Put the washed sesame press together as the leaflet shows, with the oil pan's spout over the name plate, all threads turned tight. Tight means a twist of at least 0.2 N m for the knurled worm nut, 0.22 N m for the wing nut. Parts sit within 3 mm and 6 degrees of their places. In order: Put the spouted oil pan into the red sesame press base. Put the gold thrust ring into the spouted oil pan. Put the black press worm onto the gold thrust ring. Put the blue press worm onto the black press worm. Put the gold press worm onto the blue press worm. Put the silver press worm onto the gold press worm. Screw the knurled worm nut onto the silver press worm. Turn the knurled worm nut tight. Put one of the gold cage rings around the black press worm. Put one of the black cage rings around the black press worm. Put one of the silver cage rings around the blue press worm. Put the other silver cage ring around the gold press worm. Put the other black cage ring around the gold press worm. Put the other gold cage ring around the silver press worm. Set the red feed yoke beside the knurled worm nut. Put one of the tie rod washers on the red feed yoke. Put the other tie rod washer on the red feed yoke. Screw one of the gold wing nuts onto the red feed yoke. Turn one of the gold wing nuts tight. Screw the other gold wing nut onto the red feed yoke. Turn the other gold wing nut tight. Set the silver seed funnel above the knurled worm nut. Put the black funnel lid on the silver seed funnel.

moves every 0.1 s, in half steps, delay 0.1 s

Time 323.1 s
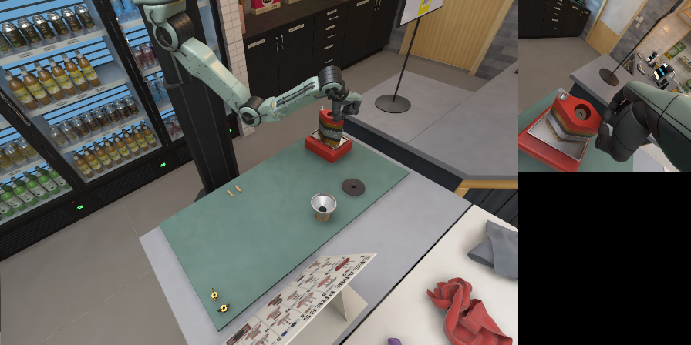C547 R569664468503600503576496565002t522540629i525568631m508553578r487550569e479650472

hold
Rt500498500i500502500
Rt500496500i499506500m500499505r500499504
Rt500494500i499509499m500500507r500499506
Rt500496500m500500507r500499507
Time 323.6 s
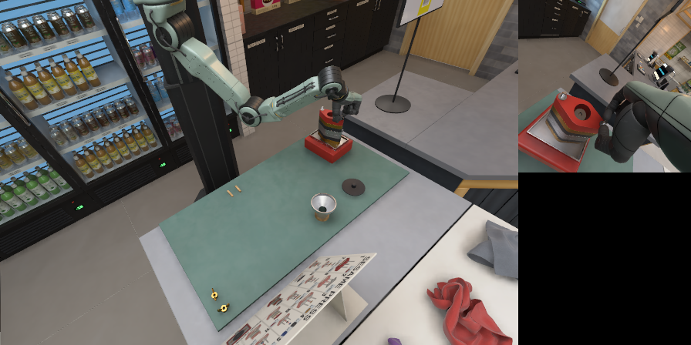C547 R569664468503600503576496565005t522538629i524571631m508552579r487550570e479650472

Rt500499500m500500506r500499506
Rm500500505r500499504
Rr500500503
hold
Rr500500501
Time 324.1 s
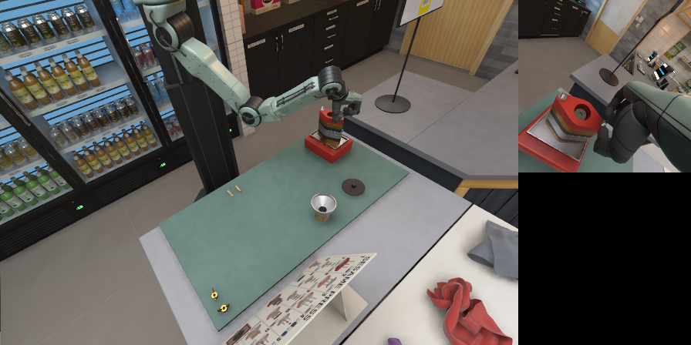C547 R569664468503600503576496565012t522535629i524578630m508552589r487549579e479650472

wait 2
R500484500t500496499i499504500
R500464500
R498436498t500497500
R493418493500502500500
R478434473500514500500
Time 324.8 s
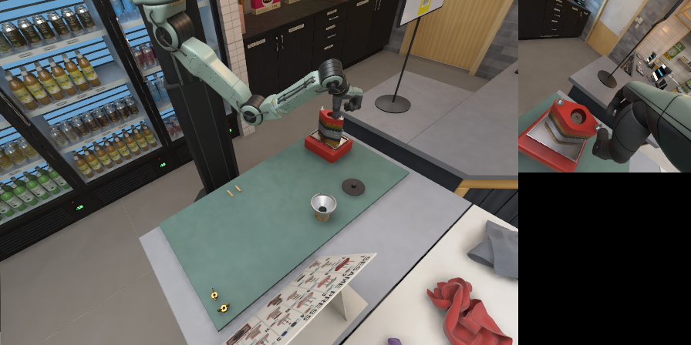C547 R569656468503600503576496565017t522531628i523582630m508552589r487548580e482647471

R461466451500530502500
R445498433500540502500
R437518422500544500500
R435530418500546500500
R435530420500546502500
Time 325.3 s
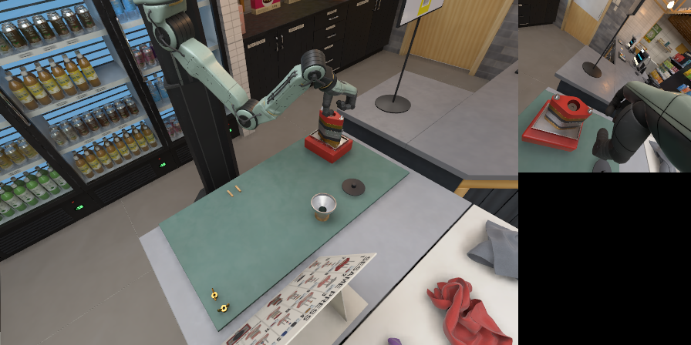C547 R558648453504600501591496541017t522531629i523582630m508552589r487548580e475651466

R433530420500548502500
R435530420500548500500
R435530420498546500500
R435530420498546502500
R435530420498546502500
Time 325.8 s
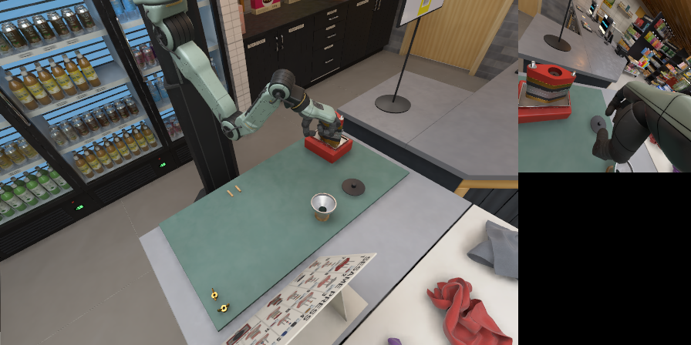C547 R540656431505600500600495497017t522531629i523582630m508552589r487548580e459661464

R435530420498546502500
R435532420500548502500
R435530418498548502500
R435530418498546500500
R435530420498546500500
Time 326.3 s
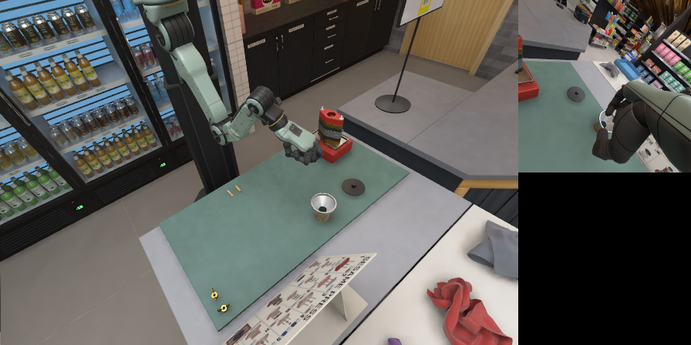C547 R522664408504600499588496453017t522531629i523582630m508552589r487548580e447667465

R435530418498548502500
R435530418498548502500
R435532420498548502500
R435530420498546502500
R435530418498546502500
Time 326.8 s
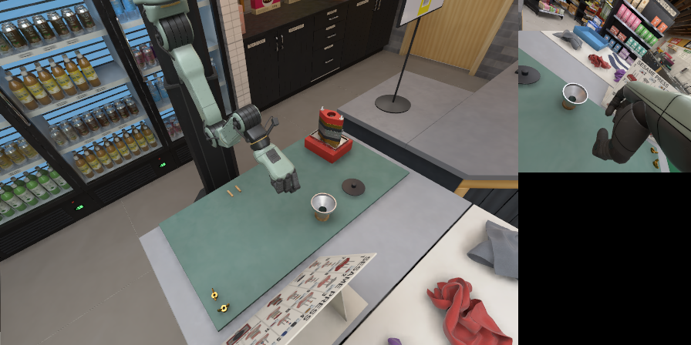C547 R503672386503600498559496419017t522531629i523582630m508552589r487548580e440669464

R435530418498548502500
R435530418498548500500
R437530420498546500500
R435530420498548502500
R435528418498548502500
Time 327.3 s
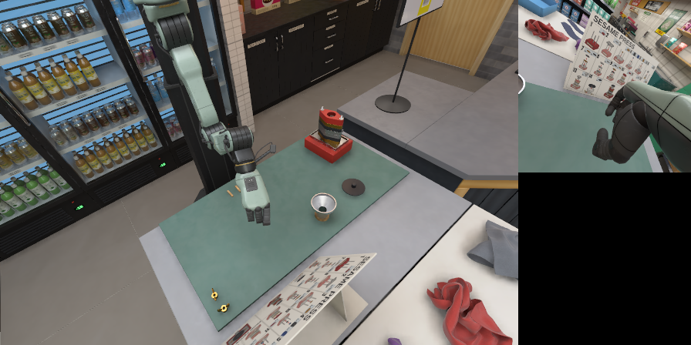C547 R485681363502600497518497402017t522531629i523582630m508552589r487548580e437667459

R437530418498546502500
R435530418496546503500
R435528418496548503500
R435528420498548502500
R439528423498544502500
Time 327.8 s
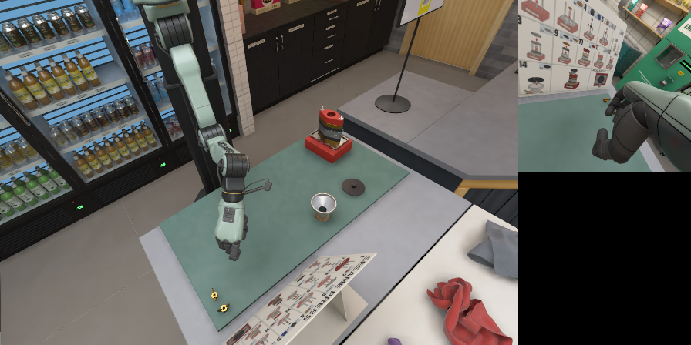C547 R467688341500600497473497404018t522531629i523582630m508552589r487548580e438661447

R444526427498542502500
R449522436498536500500
R457518447498530500500
R461518451498528502500
R468514458498524502500
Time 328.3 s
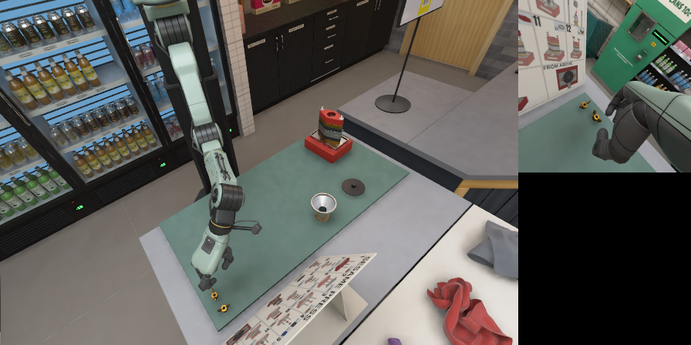C547 R452695322498600498440497420018t522531629i523582630m508552589r487548580e439648431

R475512467498520500500
R483508480498512500500
hold
hold
hold
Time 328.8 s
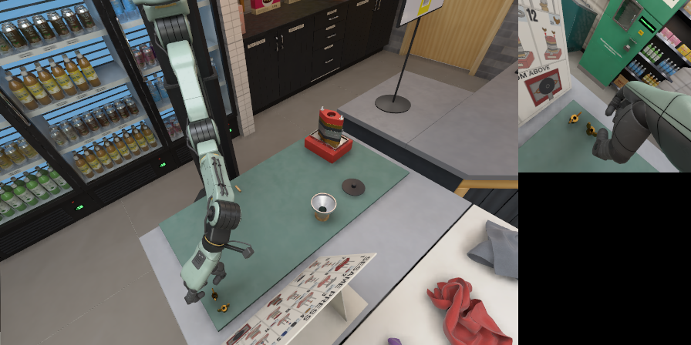C547 R446698314498600497428496430018t522531629i523582630m508552589r487548580e439638422

hold
hold
R500512498
R500524498
R502538498
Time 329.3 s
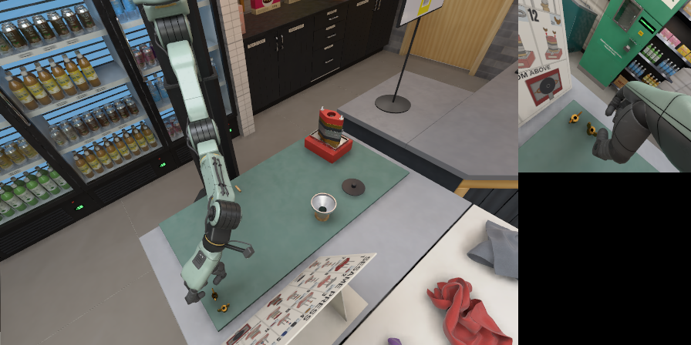C547 R446699314497600497428496430018t522531629i523582630m508552589r487548580e439638422

R502550498500498500500
R502548498
R500538498500500500500
R500526500
R500514500
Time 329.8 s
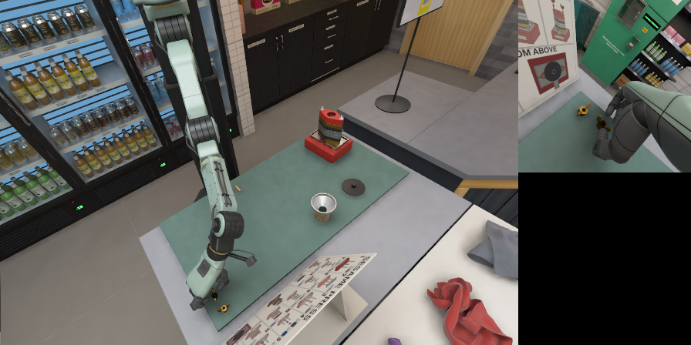C547 R446711314497600498429496430018t522531629i523582630m508552589r487548580e441632418

R500506500
R500502500
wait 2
Rt500504500i500497500
Rt500505500i500495500
hold
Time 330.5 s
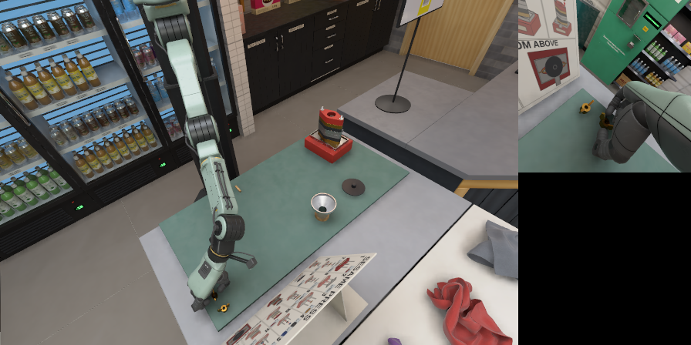C547 R446713314497600497429496430016t522532629i523581630m508552589r487548580e441631418

Ri500495500
Rt500501500i500495500
Rt500501500i500495500
Rt500502500i500495500
Rt500503500i500495500
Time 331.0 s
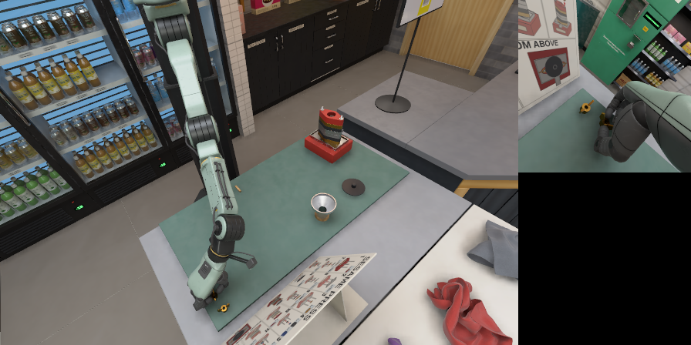C547 R446713314497600497429496430008t522536629i524573630m508552589r487548580e441631418

Rt500504500i500495500
Rt500500499i500499499
Rt501502498i501498498m500500498r500500498
Rt501504497i501496497m500499496r500500496
Rt501505498
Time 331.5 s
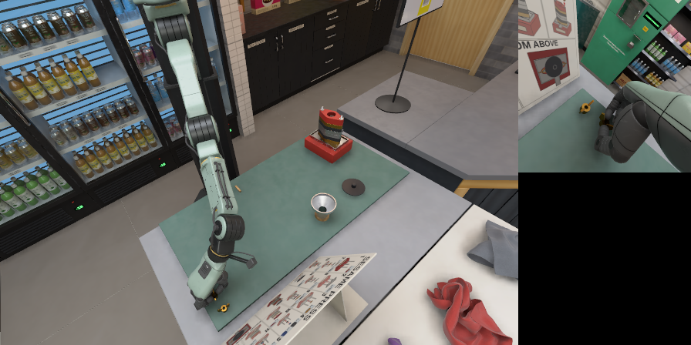C547 R446713314497600497429496430005t522537629i524570630m508552589r487548579e441631418

Rt501506498i501494498m500500496r500500496
Rm500500496r500500497
Rm500500496r500500497
Rm500500496r500501497
R500492500m500500496r500501497
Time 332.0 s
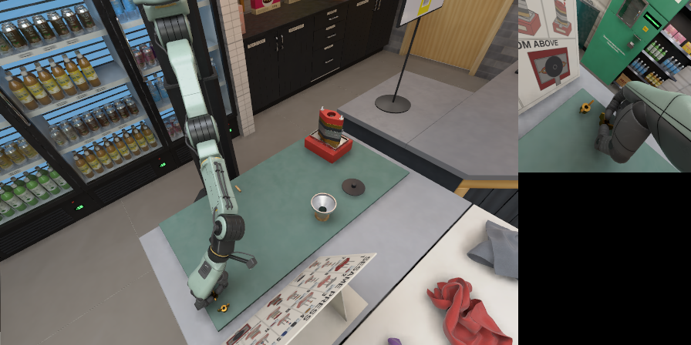C547 R446713314497600497429496430003t522538628i525569630m508552582r487549573e441631418

R500478500
R503466506m500501497r500501497
R508456515
R513450520
R515454524500494500500m500501499r500501499
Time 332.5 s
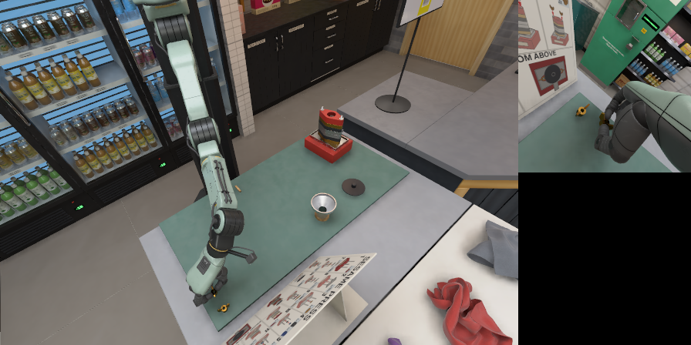C547 R447706315497600497429496430004t523538628i525569630m508553577r487550569e440637422

R520468532500482500500
R523480539502472502500
R529480551502470502500
R534480558500472500500
R541478565500470500500
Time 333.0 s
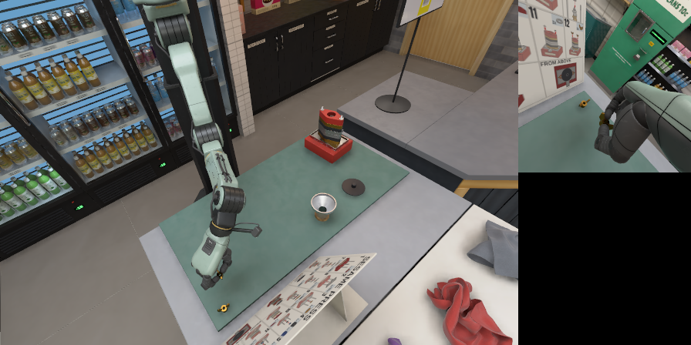C547 R453697325497600497443496418004t523538628i525569630m508554576r487551568e438651435

R546474573502468500500
R549474578502466500500
R549474578502464500500
R549472578502464500500
R549472578502464500500
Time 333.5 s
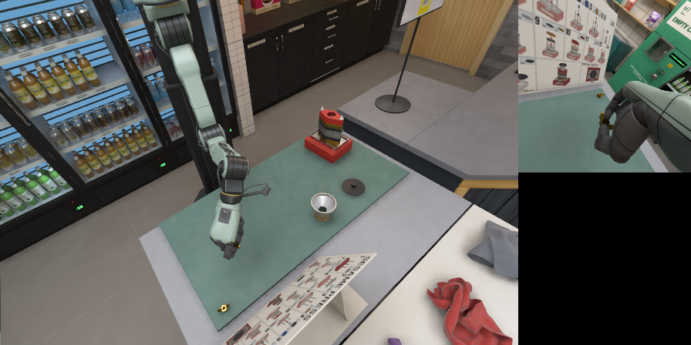C547 R465689345498600495471495404004t523538628i525569630m508554576r487551568e437664451

R548474576502464500500
R549474578504464499500
R549472578504464499500
R551472578502464500500
R551472578502464500500
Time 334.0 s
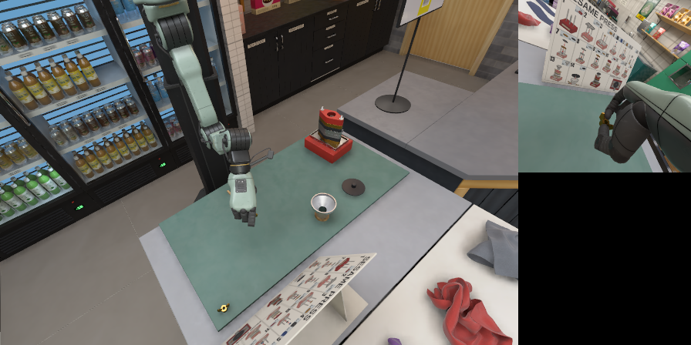C547 R479681367499600495505495400004t523539628i525569630m508554576r487551568e436670463

R550472576502464498500
R548472576504464499500
R549472578504464499500
R551472578502464500500
R551472578502464500500
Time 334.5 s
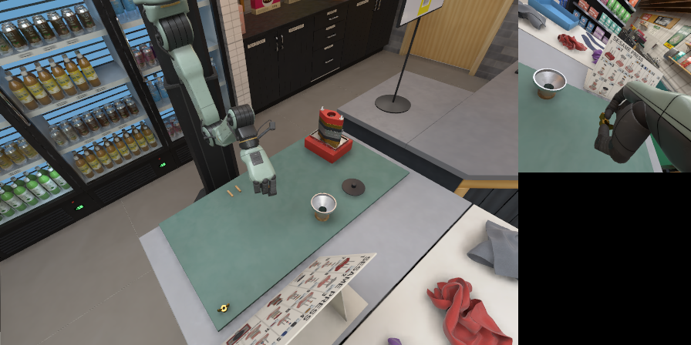C547 R492673389501600496538496408004t523539628i525569630m508554576r487551568e436672471

R549472578502464500500
R548472576504464499500
R550472576504464499500
R550472576502464498500
R551472578502464498500
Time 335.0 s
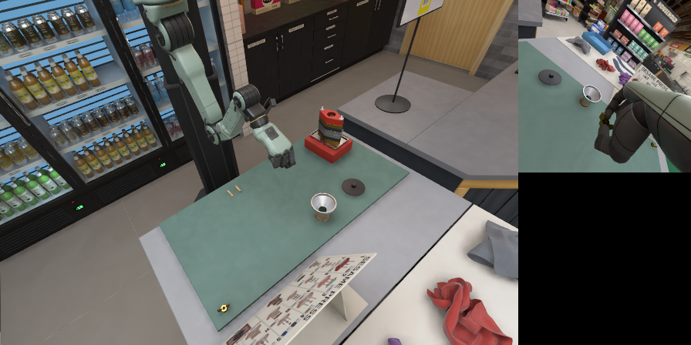C547 R506666411502600496567496426004t523539628i525569630m508554576r487551568e440672474

R551470578502464500500
R551472578502464500500
R550472576502464500500
R546476571504464499500
R540480561504464499500
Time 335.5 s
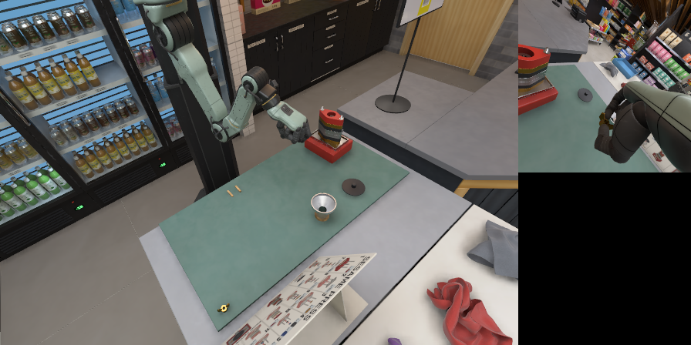C547 R519658432503600497588496453004t523539628i525569630m508554576r487551568e447670475

R537484554502464500500
R535488550502466500500
R540490559502468500500
R548492574502472500500
R554496586502472500500
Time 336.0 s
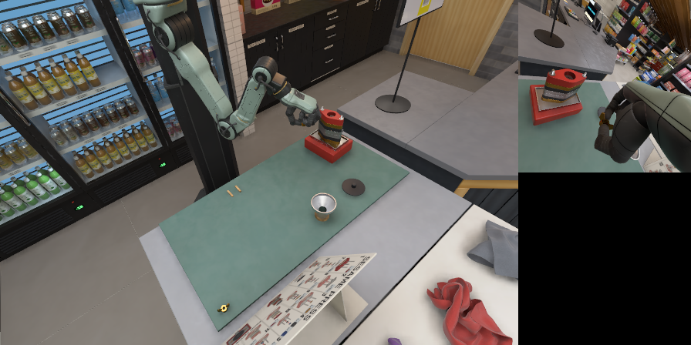C547 R530654449504600499599496484004t523539628i525569630m508554576r487551568e454667476

R554500588502470500500
R553506584502466498500
R551510580502464498500
R548512576502466500500
R546512573502468500500
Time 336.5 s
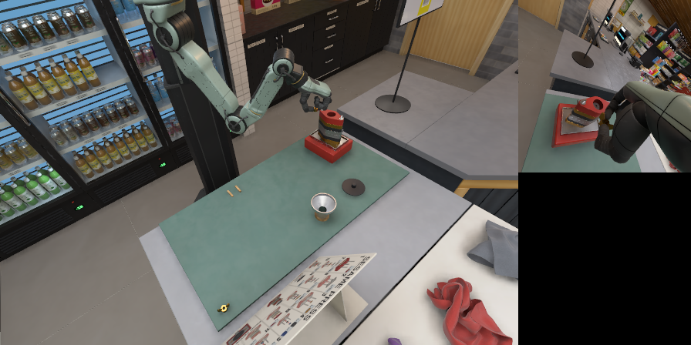C547 R544655472503600500599497515004t523539628i525569630m508554576r487551568e463665482

R536510558502474498500
R525506537502482498500
R513504520502490498500
hold
hold
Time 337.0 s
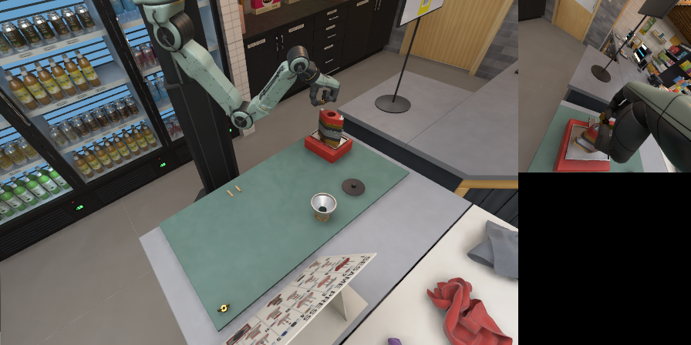C547 R553657486503600501593497536004t523539628i525569630m508554576r487551568e467663486

hold
hold
Rt501505499i501494497
hold
hold
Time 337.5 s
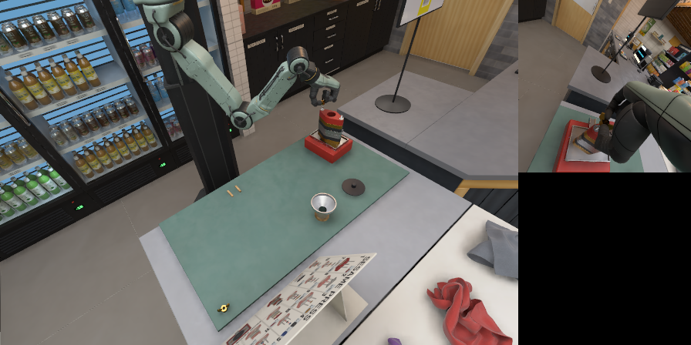C547 R553657486504600502593496536004t523538629i525569630m508554576r487551568e467663486

hold
R500502500
R500506500
R500508498500500498500
R500510498
R500510500
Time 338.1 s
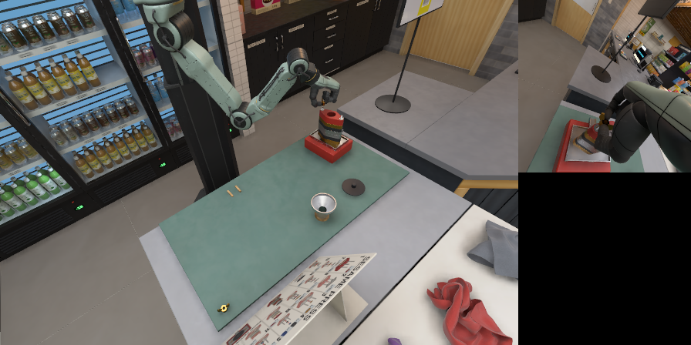C547 R553658486504600502593495535004t523538629i525569630m508554576r487551568e466664486

R500508500
R500508500
R500510500
R500510500
R500508500
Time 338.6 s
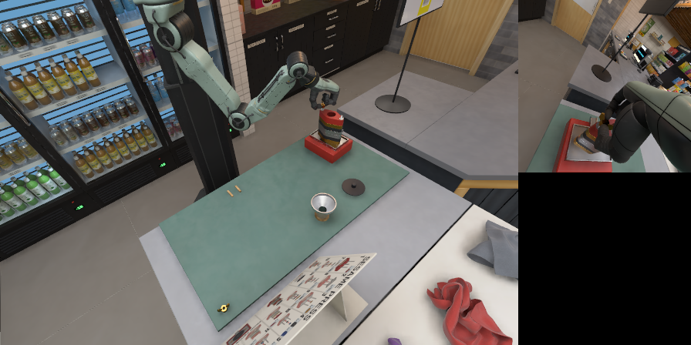C547 R553661486505600502593495535004t523538629i525569630m508554576r487551568e464665486

R500506500
R500506500
hold
hold
R500500500502500500500t500504499i500496498
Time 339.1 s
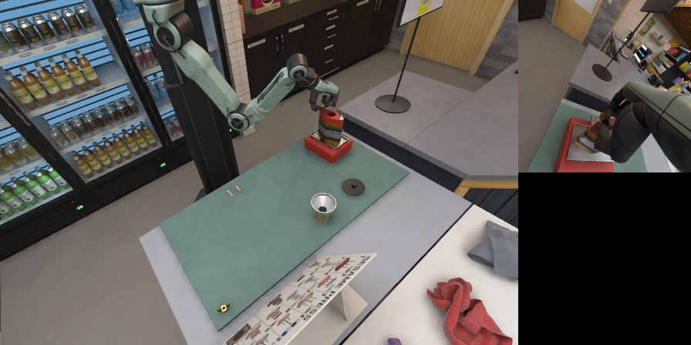C547 R553663486505600501593495536004t523538629i525569630m508554576r487551568e463665487

Rt500501500i500499500
Rt500499500i500501500
hold
R500500500t500499500i500501500
Rt500499500
Rt500496500i500503500
Rt500492500i499510499m500499504r500499504
Rt500491501i498512500m500498508r500498507
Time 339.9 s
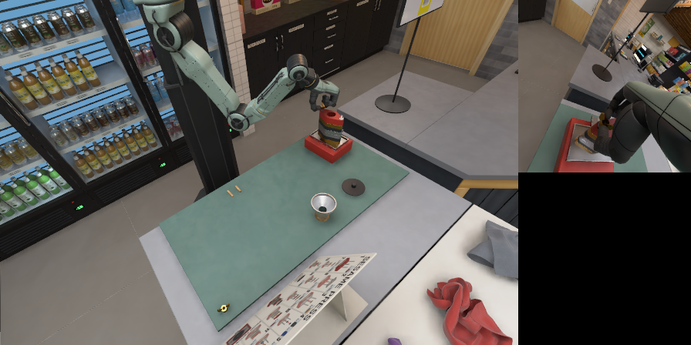C547 R553663486505600502593495535009t522535629i524572631m508554576r487551568e463665486

Rt500491500i498512500m500498509r500497508
Rt499491503i499510500m499500508r500499506
Rt497491509i498510506m499501505r500500505
Rt496491514i498509510m500501503r500500503
Rt498492514i497510515m500500502
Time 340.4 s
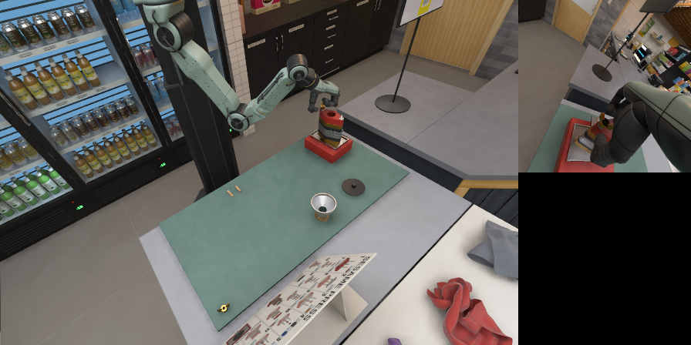C547 R553663486505600502593495535032t521520633i522590632m508552588r487549578e463665486

Rt501491510i499509513
Rt502495505
Rt502498502
Rt500501500
Rt499500500
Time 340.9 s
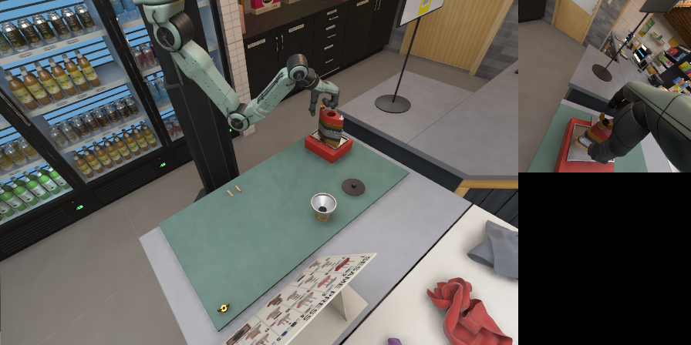C547 R553663486505600502593495535049t521509649i520603650m508552589r487548579e463665486

R500498500
hold
R500496500
hold
R498496500
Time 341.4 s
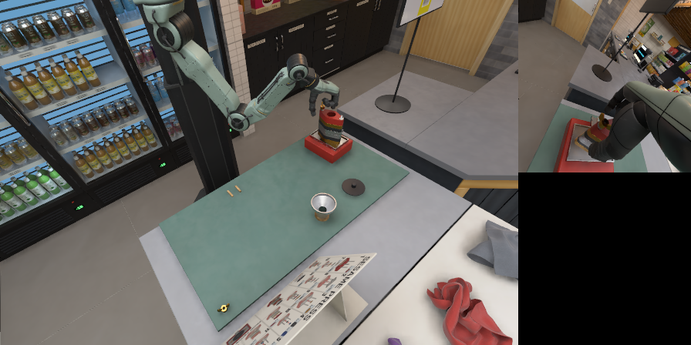C547 R553662486505600502593495535049t520509649i520603650m508552589r487548579e463665486

R498494500
R500490500498500500500
R500488500498500502500
R500488500
R502488500500500502500
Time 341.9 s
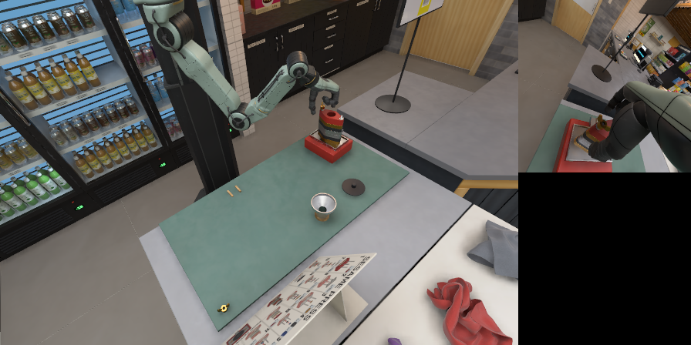C547 R553660486504600502593495535049t520509649i520603650m508552589r487548579e465664486

R502486500
R500488502498500502500
R505488509499500504500
R511490519
R515494524498500502500
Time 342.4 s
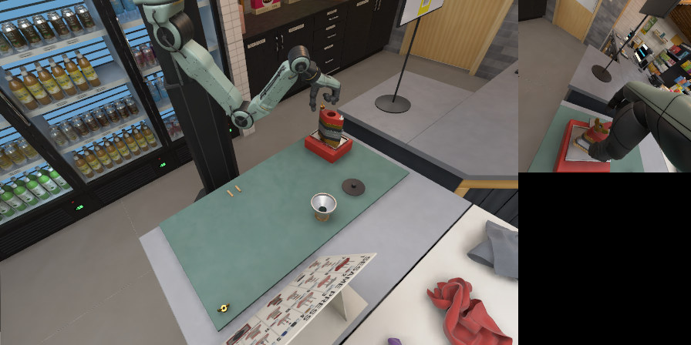C547 R554657487502600501593498536049t520509649i520603650m508552589r487548579e469662486

R516500528498500502500
R514500526
R515498522500500502500
R523498519
R530500516500498500500
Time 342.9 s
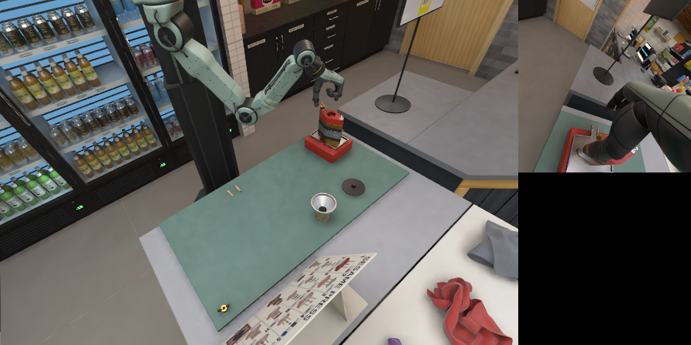C547 R558656494500600500594500535049t520509649i520603650m508552589r487548579e472660489

R533502508500496498500
R534500498
R528500486500498498500t500504500
R523500475500498500500t498505500
R512500466500496500500
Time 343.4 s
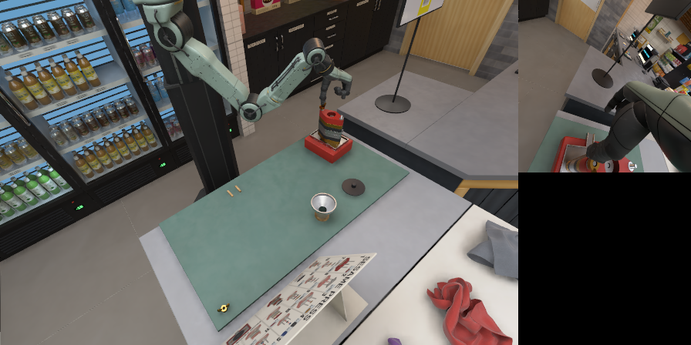C547 R566656495500600500593500537052t523506649i520603650m508552589r487548579e477656490

R497500464t495504499
R484500468500496498500t494501499
R472500473t494499499
R464502487500496500500t495496500
R462502501t498494500
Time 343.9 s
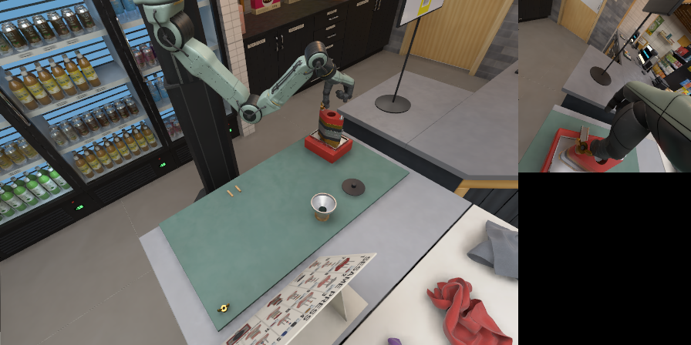C547 R565656487500600500592500540043t518515648i520603650m508552589r487548579e477656485

R468500516500496500500t500493500
R475500527t502494500
R488500534500498502500t504495501
R499500534500498502500t505497501
R512500533t506499501
